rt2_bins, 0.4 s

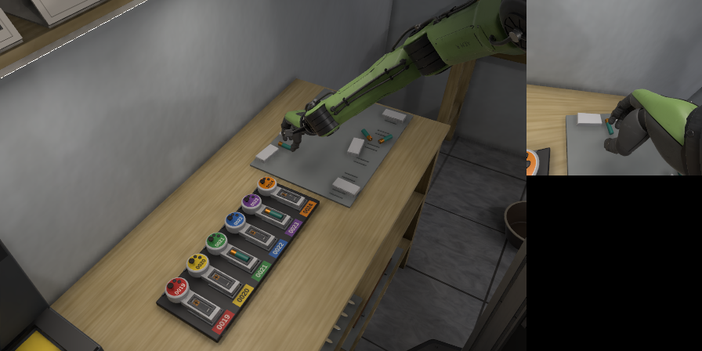R 192 -692 99, 9 -19 -98, -11 -98 18, 26, tips 15 26 124, 24 67 125, 6 67 125, -10 40 66. Base. Camera 603 194 918, -25 -68 -70, -92 39 -5

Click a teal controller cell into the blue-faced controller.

0 89 142 128 154 145 209 185 128 128 128 128 128 128 128 128 128 128 128 128 128 128 128
